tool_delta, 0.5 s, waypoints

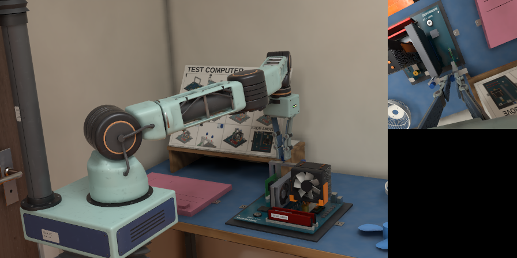R 228 598 1817, 1 100 1, -75 0 66, 14. Base. Camera 726, -2 27 96, 100 8 0

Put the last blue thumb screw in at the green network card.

R500500504500500508495 B500500500
